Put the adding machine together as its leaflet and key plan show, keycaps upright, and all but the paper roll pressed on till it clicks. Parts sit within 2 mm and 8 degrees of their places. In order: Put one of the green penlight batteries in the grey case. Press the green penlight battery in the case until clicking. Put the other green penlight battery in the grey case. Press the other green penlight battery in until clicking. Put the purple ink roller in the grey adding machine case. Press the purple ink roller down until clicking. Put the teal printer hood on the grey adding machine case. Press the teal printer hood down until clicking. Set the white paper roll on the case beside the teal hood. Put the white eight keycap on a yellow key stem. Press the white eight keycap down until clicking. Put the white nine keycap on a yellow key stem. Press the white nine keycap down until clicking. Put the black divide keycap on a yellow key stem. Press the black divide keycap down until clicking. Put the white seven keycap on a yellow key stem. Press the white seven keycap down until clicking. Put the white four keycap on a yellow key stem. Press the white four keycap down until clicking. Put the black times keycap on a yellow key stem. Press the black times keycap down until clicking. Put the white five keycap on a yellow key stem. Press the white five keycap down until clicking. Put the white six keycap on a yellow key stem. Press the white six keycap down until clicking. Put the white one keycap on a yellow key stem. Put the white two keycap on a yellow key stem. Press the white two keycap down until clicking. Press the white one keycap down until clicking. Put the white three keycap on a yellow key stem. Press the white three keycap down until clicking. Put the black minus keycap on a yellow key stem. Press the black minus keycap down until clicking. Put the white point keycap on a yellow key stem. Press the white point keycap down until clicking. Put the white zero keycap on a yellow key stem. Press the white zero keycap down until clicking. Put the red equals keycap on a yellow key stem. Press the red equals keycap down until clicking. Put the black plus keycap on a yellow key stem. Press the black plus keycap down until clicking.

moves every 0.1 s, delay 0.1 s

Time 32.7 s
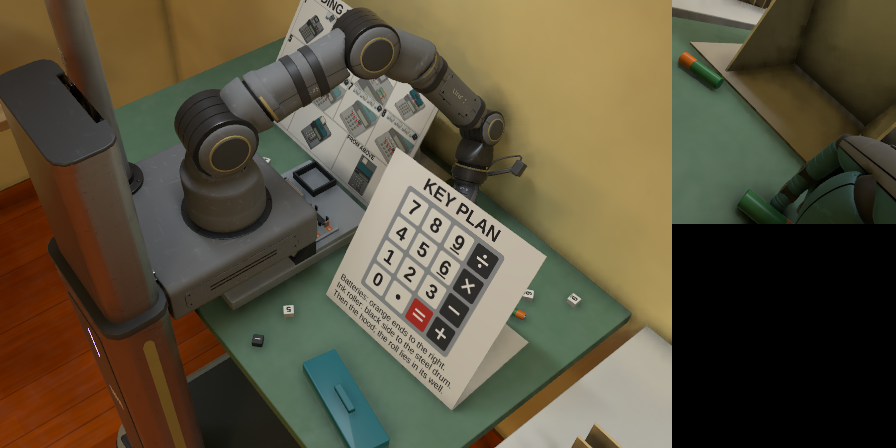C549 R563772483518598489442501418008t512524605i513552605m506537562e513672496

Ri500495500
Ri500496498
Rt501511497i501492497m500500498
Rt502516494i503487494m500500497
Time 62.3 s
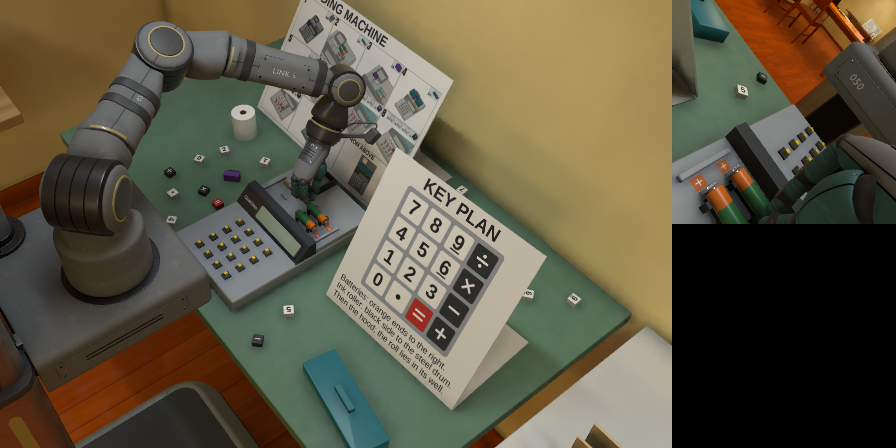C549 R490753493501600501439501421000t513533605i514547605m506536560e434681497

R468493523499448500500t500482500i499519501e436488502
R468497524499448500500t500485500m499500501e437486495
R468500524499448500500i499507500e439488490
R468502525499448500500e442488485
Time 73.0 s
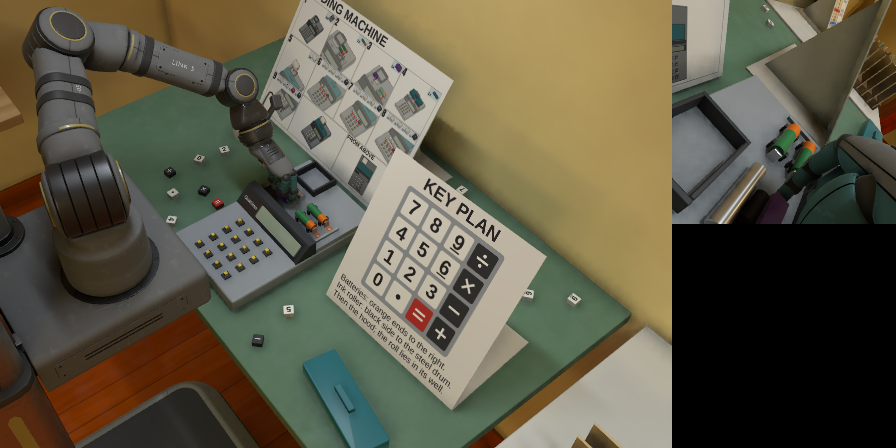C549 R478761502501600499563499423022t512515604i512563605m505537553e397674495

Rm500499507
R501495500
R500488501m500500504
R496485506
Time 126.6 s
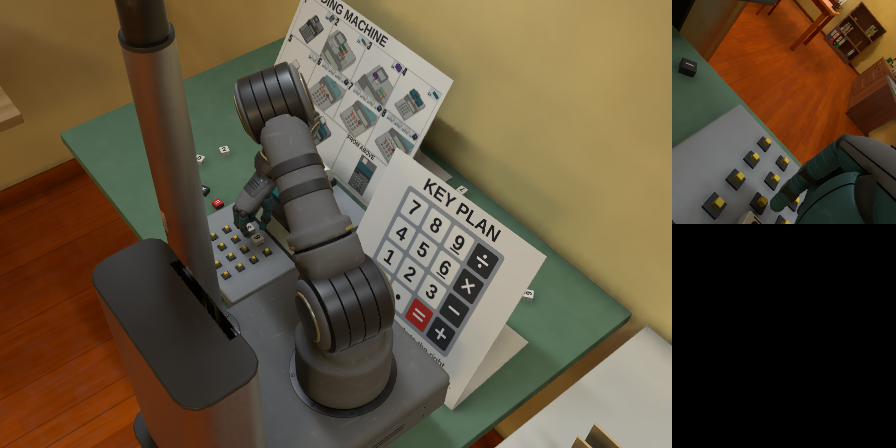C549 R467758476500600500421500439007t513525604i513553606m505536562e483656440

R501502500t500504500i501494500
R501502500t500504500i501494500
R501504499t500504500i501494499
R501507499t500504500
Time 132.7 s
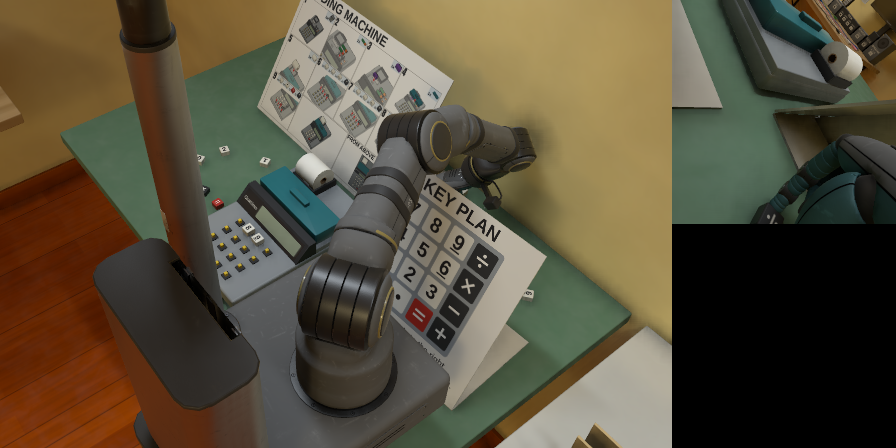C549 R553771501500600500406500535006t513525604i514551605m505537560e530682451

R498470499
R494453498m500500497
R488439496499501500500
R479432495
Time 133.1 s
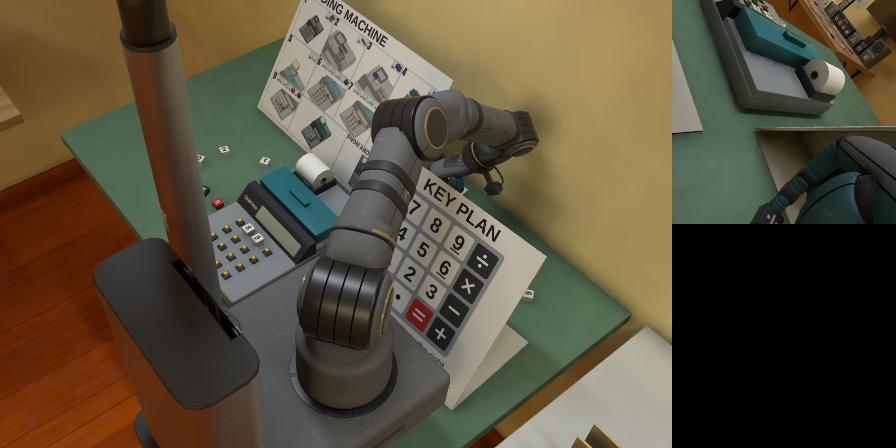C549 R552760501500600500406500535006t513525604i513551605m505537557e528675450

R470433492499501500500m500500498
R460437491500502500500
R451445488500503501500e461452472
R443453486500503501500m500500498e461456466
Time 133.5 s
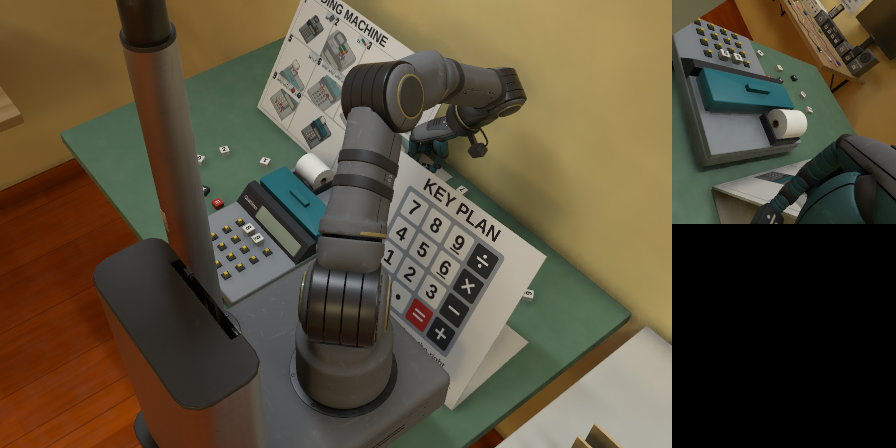C549 R540736498501600500407501537006t513525604i513551605m505537555e517656444

R436463484499504501500e465460461
R432472483499505500500
R429483482499506501500
R428493481499508501500
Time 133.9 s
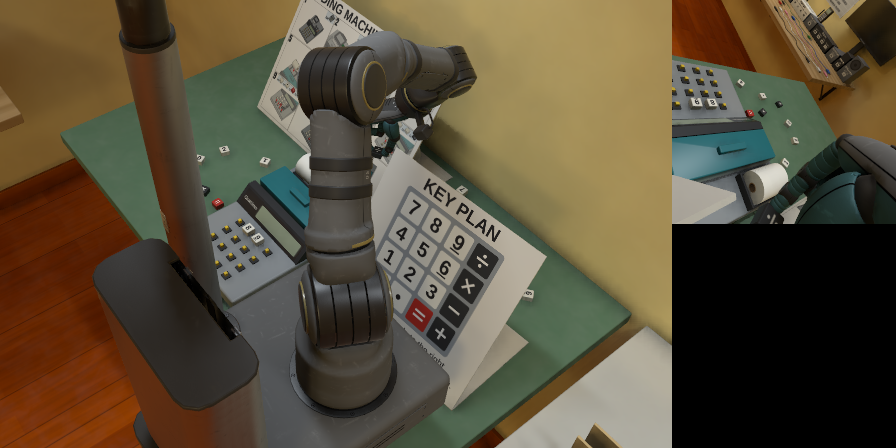C549 R517723493501600500409501542006t513525604i513551605m505537553e504641430

R429505479499510501500
R432516478500513500500
R440529477500516500500
R450542476500518501500
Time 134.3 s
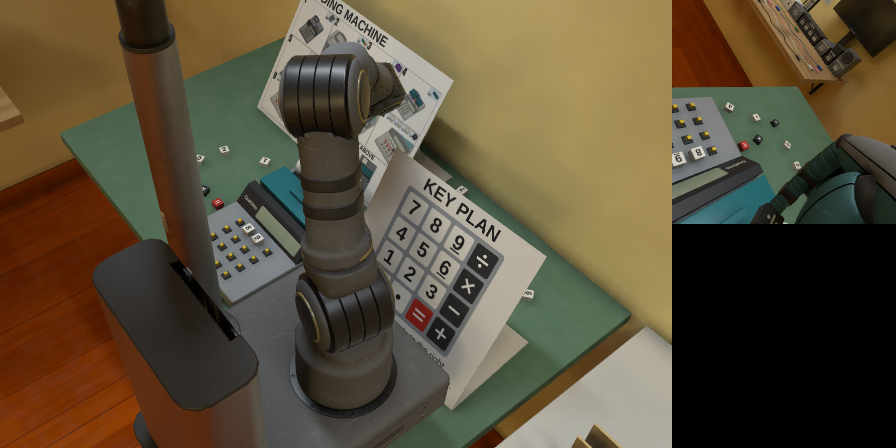C549 R491726486500600500416501554006t513525604i513551605m505537553e500633415

R463551476500519501500
R476554477500517500500e481508514
R483551478500515500500e476512519
R485547479500512500500
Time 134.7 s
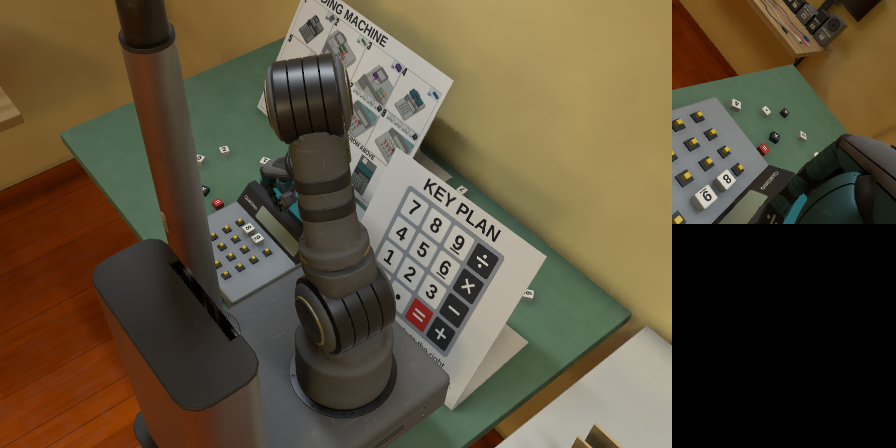C549 R478744477500600499430500572006t513525604i513551605m505537553e495633414

R487538482501509500500
R489527487501506499500
R493516492
hold
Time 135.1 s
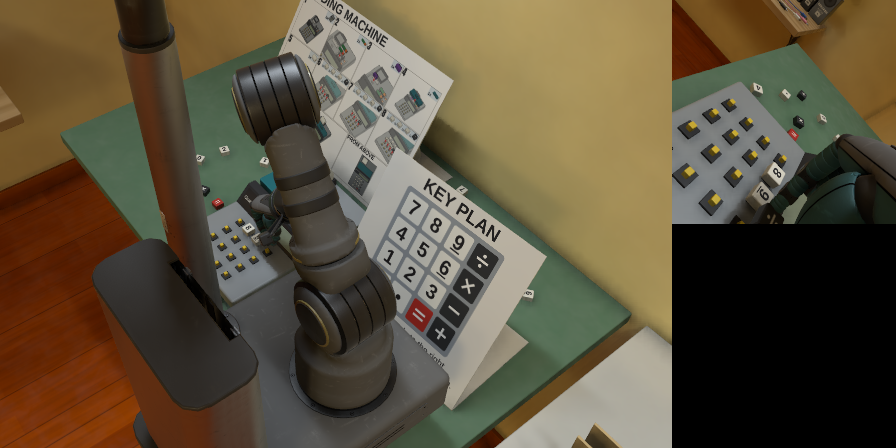C549 R473757471501600500438501579006t513525604i513551605m505537553e486638421

hold
hold
R501503500501501501500
R500507501
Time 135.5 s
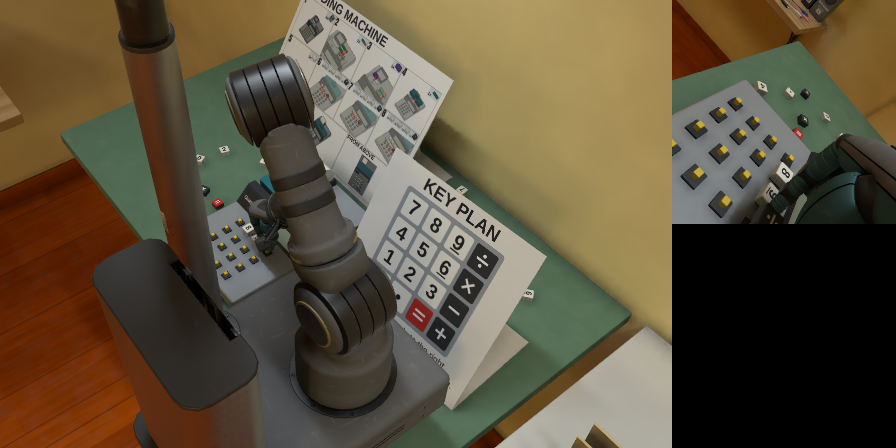C549 R472758471501600500438501579006t513525604i513551605m505537553e484640421

R500509501501501500500
R501508500
R501505500
R501503500
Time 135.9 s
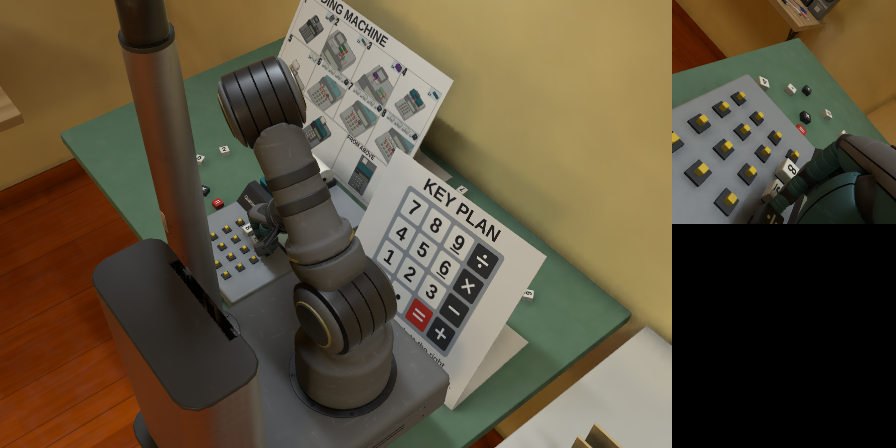C549 R472762471501600501439500580006t513525604i513551605m505537553e482642423

R501501500
hold
hold
Rt501505499i501495499
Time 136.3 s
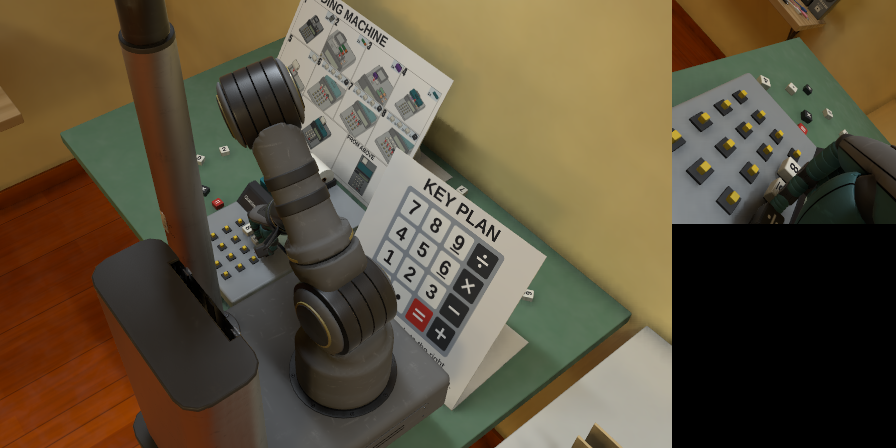C549 R472762471501600501439500580006t513525604i513550605m505537553e481643424

Rt500499500i500499500
Ri500501500
Rt500498500i500501500
Rt500498500i500502500
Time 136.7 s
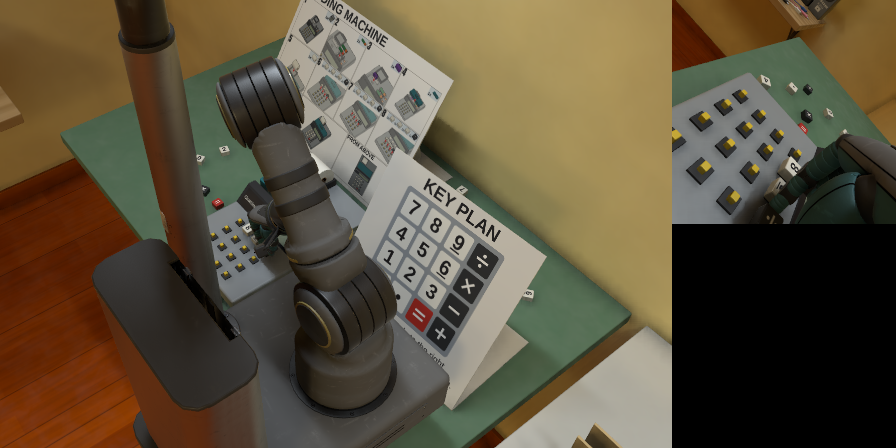C549 R472762471501600501439500580009t513523604i513552605m505537553e481643424

Rt500498500i500503500
hold
Ri499504500
Rt500501500
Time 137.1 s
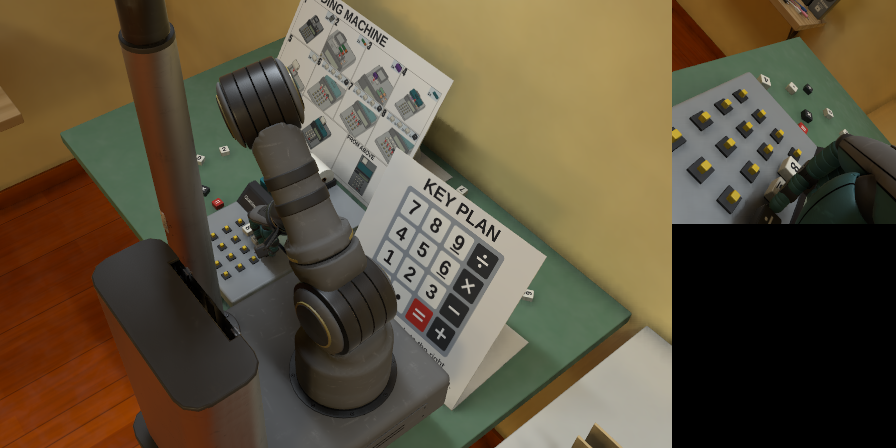C549 R472762471501600501439500580011t512521604i513553605m505537553e481643424

hold
Ri499504500
R501498500
R501494500i499505501
R501488500i500505501
R501486500499500501500i500504501
R502489501i500501500m500499503
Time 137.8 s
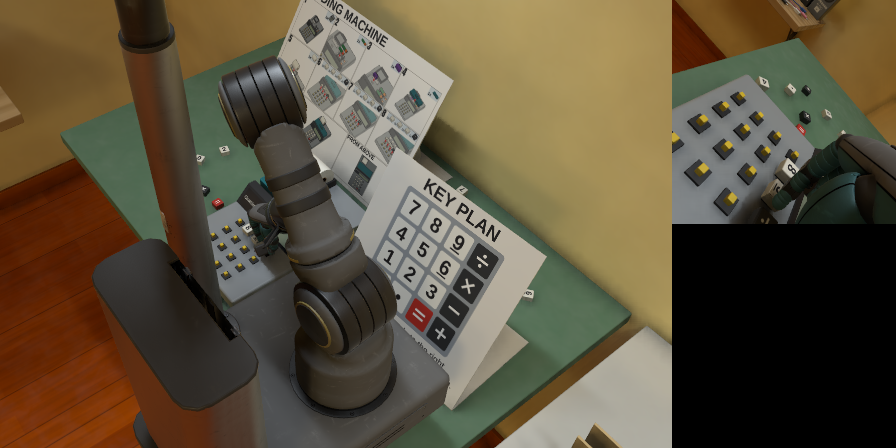C549 R472761471501600501439500580012t513522604i512557605m505537553e482641423

Rt500505500i500495500m500499509
hold
R501501500i500495500
R501502500t500504500i501494500
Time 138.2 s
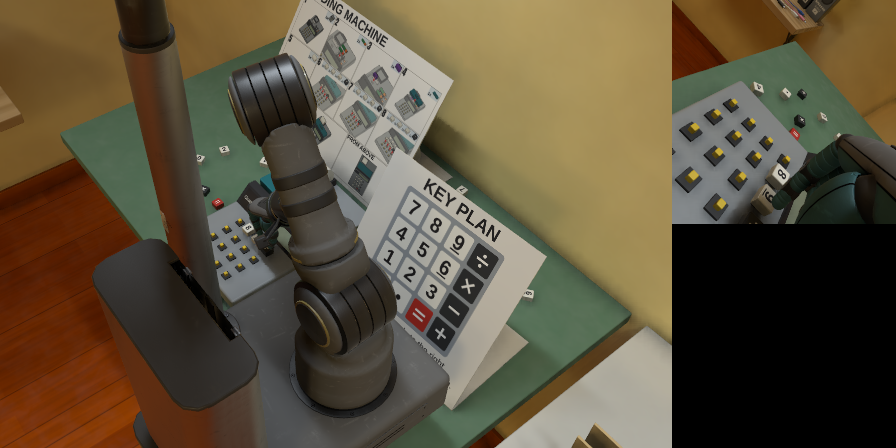C549 R472758471500600500439500579008t513525604i513555605m506536560e485639421

R501502500t500504500i501495500
R501502500t500504500i501494500
R501503500t500504500i501494500
R501505499t500504500i500494500
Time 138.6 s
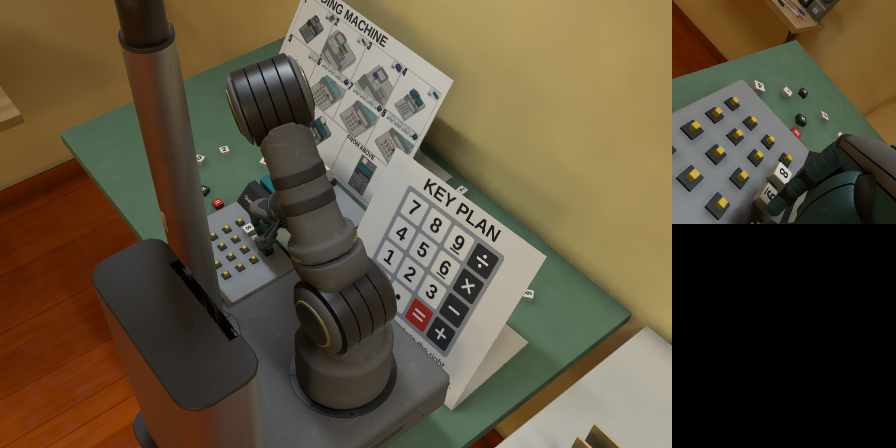C549 R472759471500600500439500580000t513530604i514549606m505536562e484640422

R501509499t500504500i501495499
R502513499t500504500i500496499e488511509
R502512500
Rt500504498i501494498
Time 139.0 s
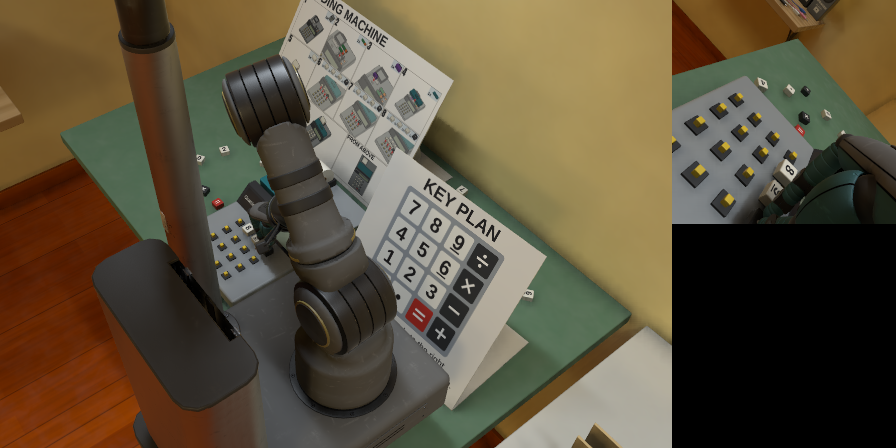C549 R472761471500600500439500580000t513533605i514544605m505536562e482642424

R501511500t500505498i501492497m500500498
Rm500500497
hold
Rm500500497
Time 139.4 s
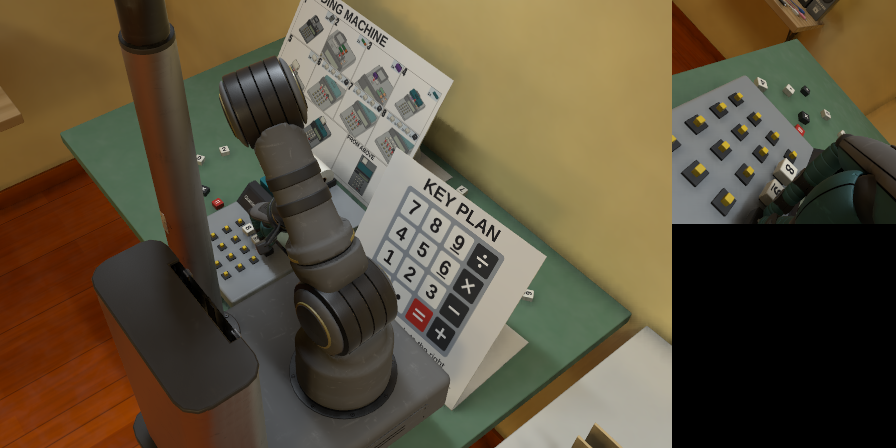C549 R472761471499600500439499580000t513533604i514544605m505536560e482642424

R501503500t500504498i501494498m500500499
R502488501t500497500i500503500m500500501
R507469504500501500500t500489500i499512500m500500504
R514448509501502500500t500486501i499516500
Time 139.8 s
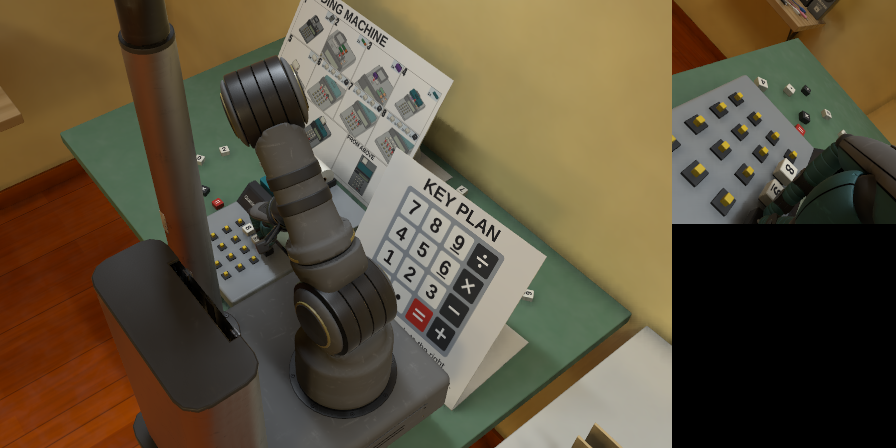C549 R472760472500600500439500580000t513533604i514543605m505536559e483641423

R524440516501503499500
R533442523502503497500
R543448528503503496500
R550454532503503495500
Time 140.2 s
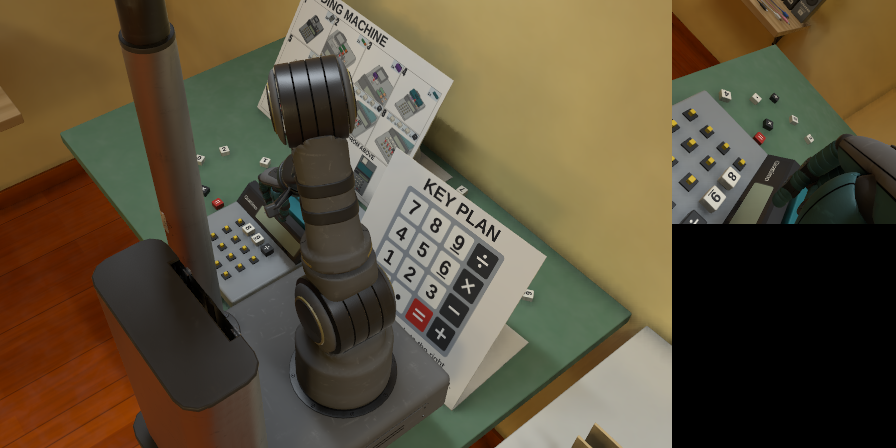C549 R479741477501600501442500581014t513520605i513558605m506536562e498631410

R557460534503503495500
R562467535503503494500
R566474533504502494500e500504513
R569480531504501493500
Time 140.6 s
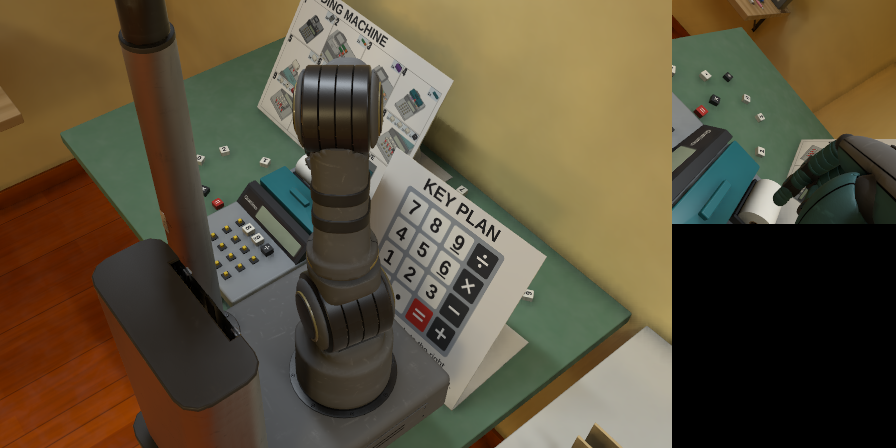C549 R498726489507600505445500583016t513519605i513559605m506536562e504629406

R571487529505499492500
R573494526505497492500
R574503521506495492500
R574513516507492491500
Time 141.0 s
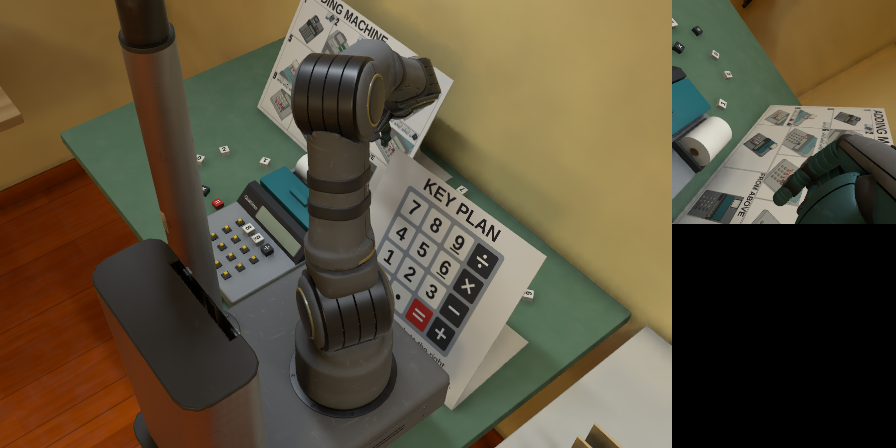C549 R524720500515598510444500583016t513519605i513559605m506536562e504633416

R571526510508490491500
R566539505508489491500
R555552503507489492500
R541563504507490493500
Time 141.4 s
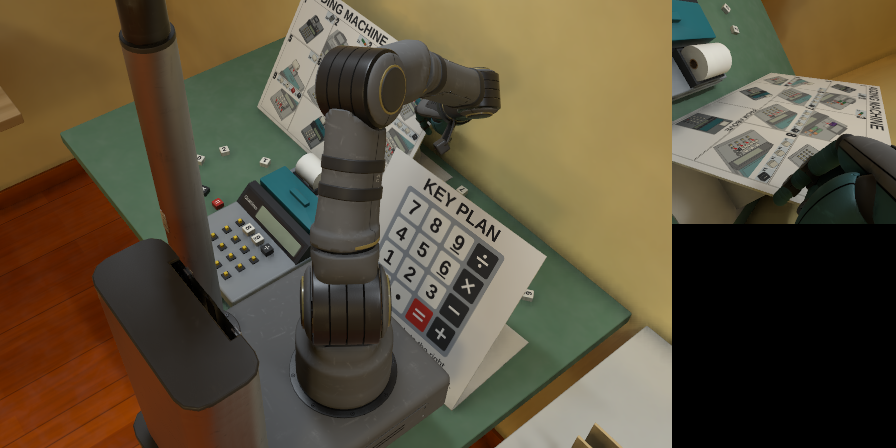C549 R550728505524595521435500576016t513519605i513559605m506536562e511641430

R527568509506493495500
R514567515504497496500
R505556518502500498500
R500540516501502499500
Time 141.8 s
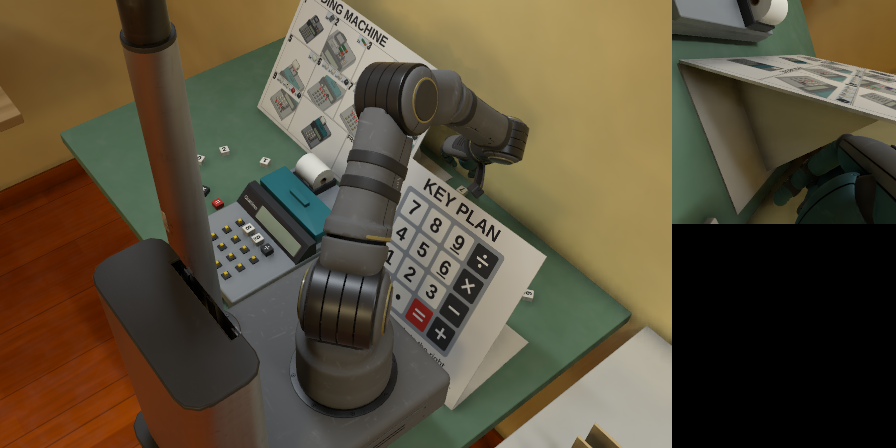C549 R562751508528591529428500569016t513519605i513559605m506536562e523656442

R498522511
R498509506
hold
R500500500
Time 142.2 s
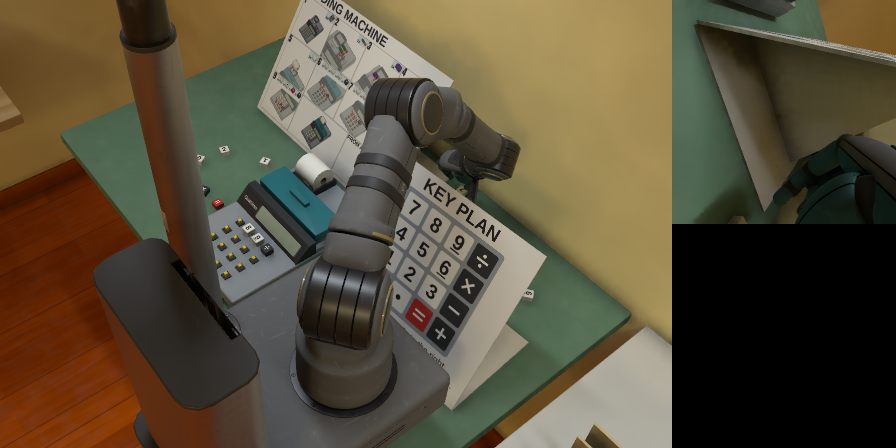C549 R562762513529591529429500570016t513519605i513559605m506536562e525665447

hold
hold
R504509503501501500500
R507518506e503519508
R508523507500501499500e505522508
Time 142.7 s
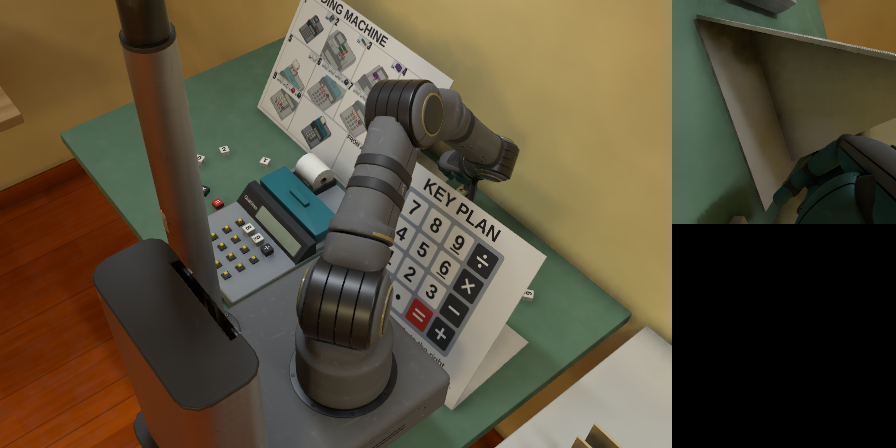C549 R562764514529591530429500571016t513519605i513559605m506536562e525665447

R507519506e505519506
R505513503e505513503
R504508502t500505500i500498500e503509502
R502504501t500507500i500496500
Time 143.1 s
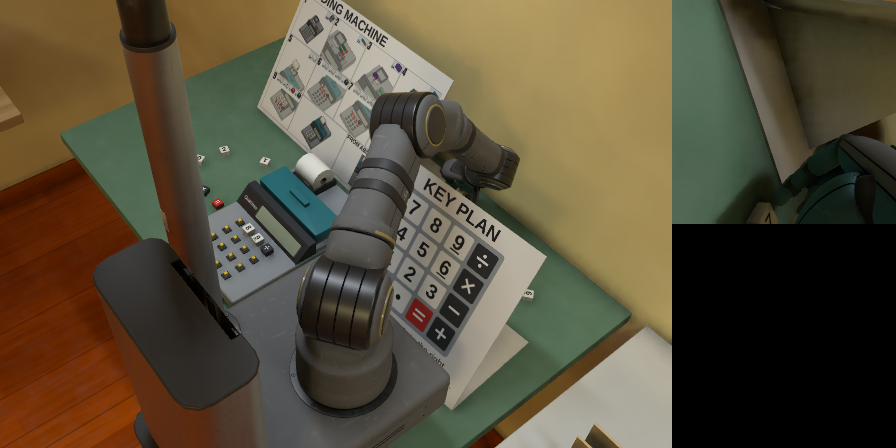C549 R565771516530591529430501571016t513519605i513559605m506536562e527673449

Ri500496500
Rt500506500i500495500
R500500500t500505500i500495500
Rt500505500i500495500
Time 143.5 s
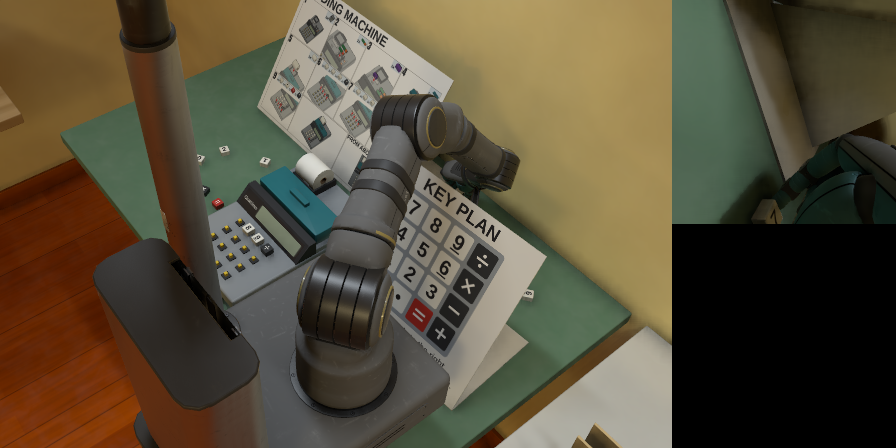C549 R565772516530591529430501571007t513526605i513555605m506536562e527674450

Rt500504499i500497499
Rt500508497i501493498m500500498
Rt501511495i502490496m500500497
Rt501511496
R501498499t501512497i502488497m500500497
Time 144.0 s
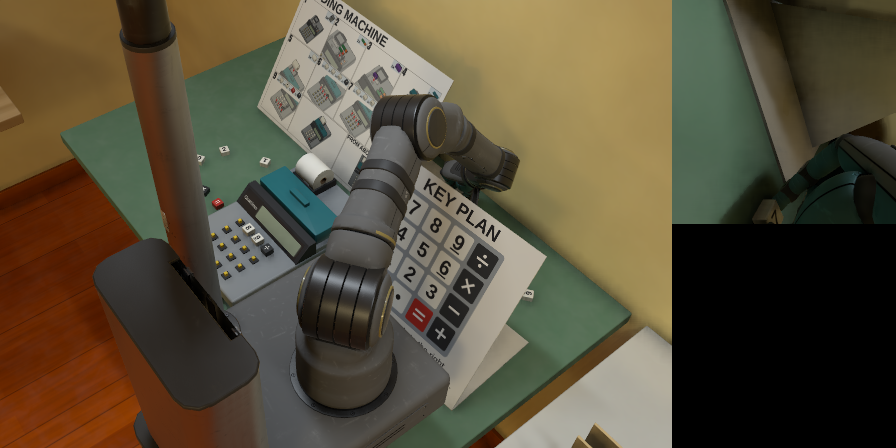C549 R565772516530591529430500571005t513528604i513554605m506536561e527674450

R501489499500502500500m500500497
R501478498500506500500
R500462496500519500500
R500452493500534500500i501488496m500500497
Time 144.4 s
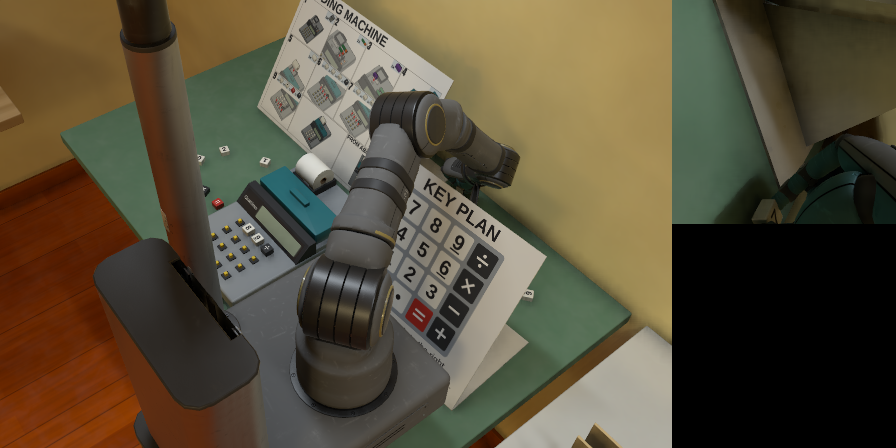C549 R565769516531591529432501573004t513528605i514553606m506537557e526671449

R499451489501546500500
R499459485500551500500e461459480
R499468482500554500500e458472485
R500474480499554500500i502489496m500501498e457484490
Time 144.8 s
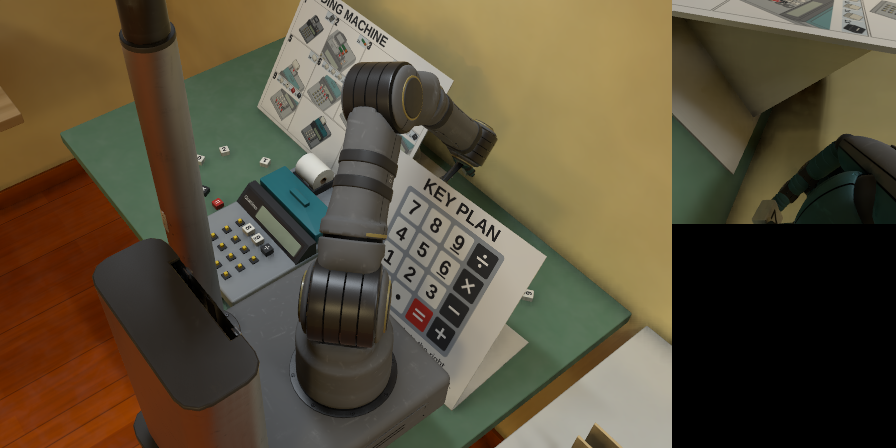C549 R565752512541590511475500597005t513528605i513553606m506537555e516654443

R500479478499555500500e460493495
R501482477500555500500
R501486474500555500500
R502490471500554500500
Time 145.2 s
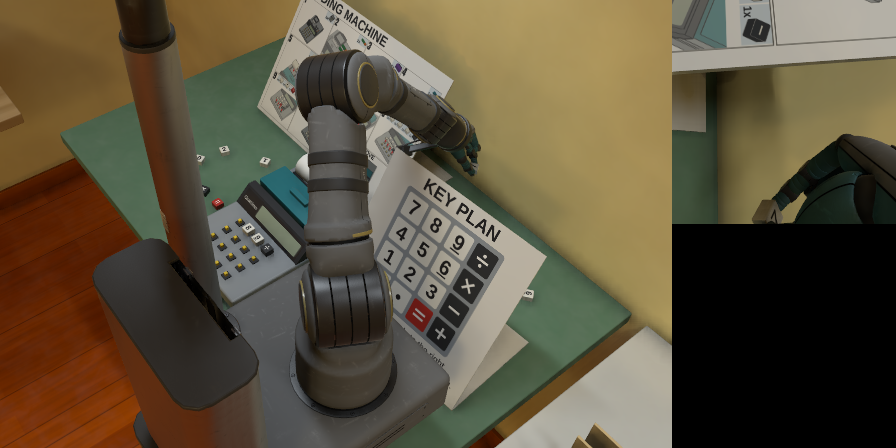C549 R565744504538591483541500591005t513528605i513553605m506537553e502650440

R502495469499552499500
R503500469499547499500
R502502475499537499500
R502503482499525500500
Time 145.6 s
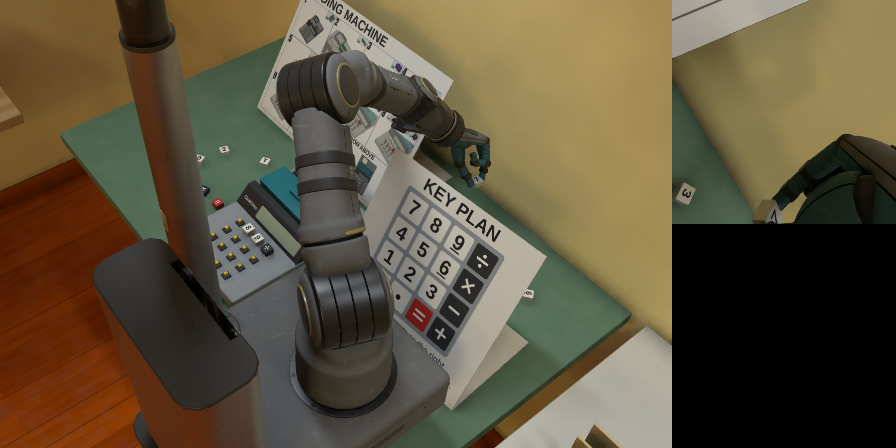C549 R565742493520591463587500549005t513528605i513553605m506538553e497653442

R502502490500513500500
R501501496500505500500
hold
hold
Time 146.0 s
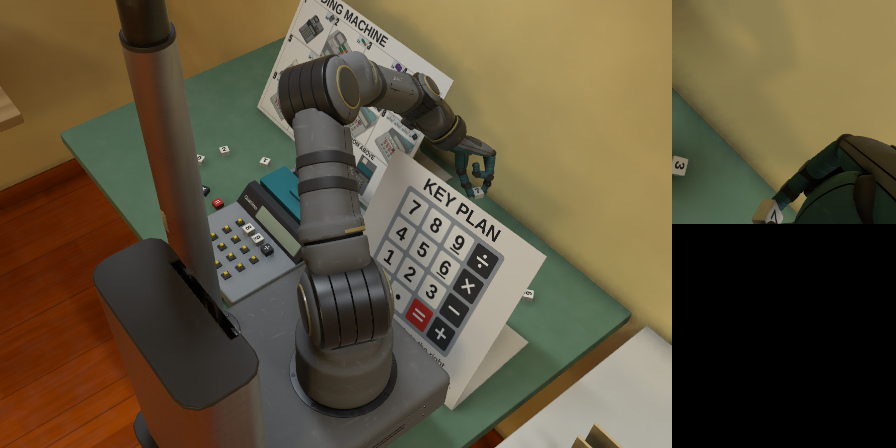C549 R565743488512591460596500527005t513528605i513553605m506538553e497655443

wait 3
R502500499
hold
R502500499
Rt502512496
hold
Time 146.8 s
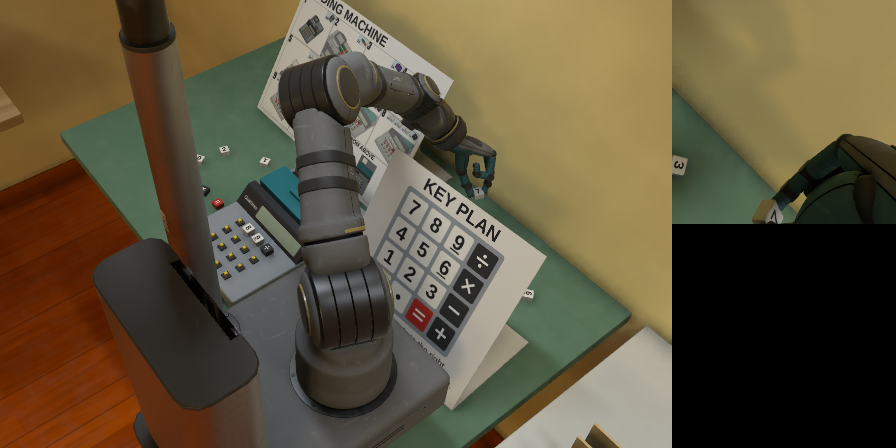C549 R565743488512591459596500527005t513528605i513553605m506538553e497656444

hold
B499501500
B494506500
B487512500
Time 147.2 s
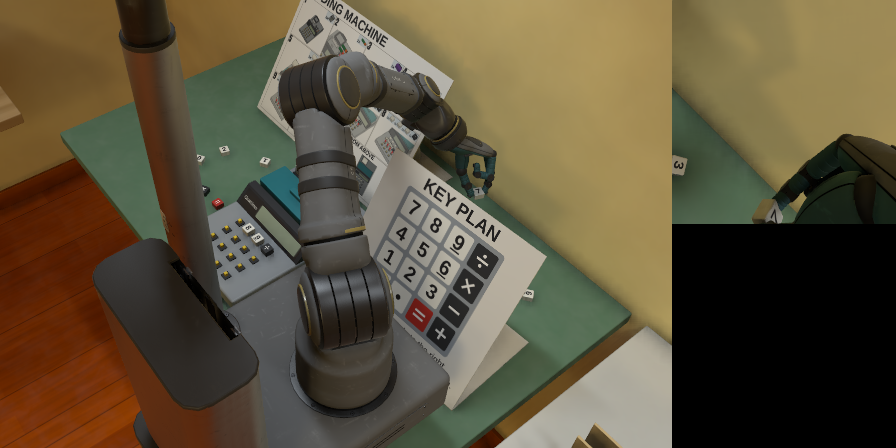C549 R565743488512591459596500527005t513528605i513553605m506538553e497656444

B481519500
B475525500
B469531500
B463536500
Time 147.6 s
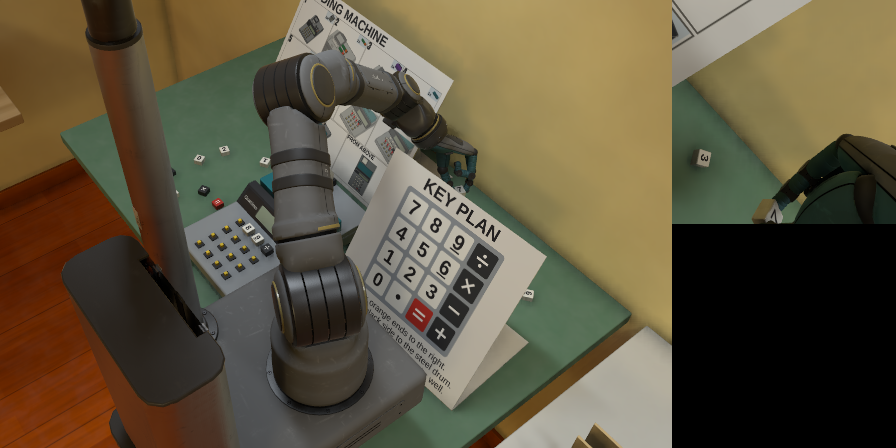C549 R555743489512591459596500527005t513528605i513553605m506538553e487656445

B459541500
B455545501
B453547501
B451549500
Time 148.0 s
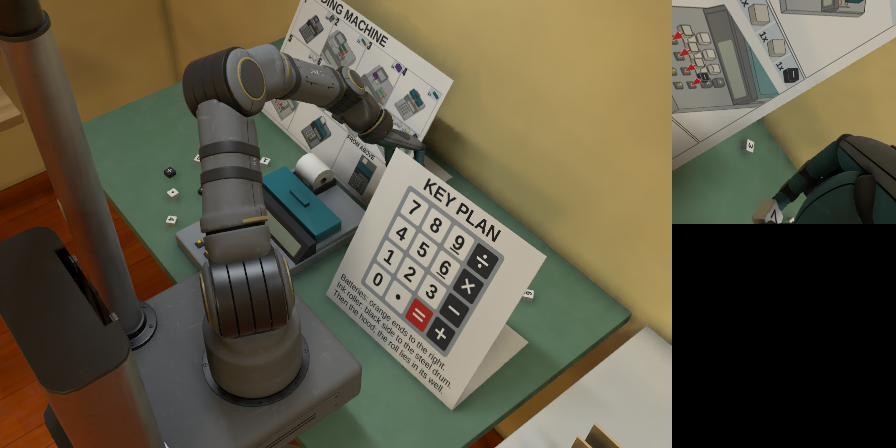C549 R531743492512591459596500528005t513528605i513553605m506538553e463656448

B449550500
B449550500
B450550500
B452548500
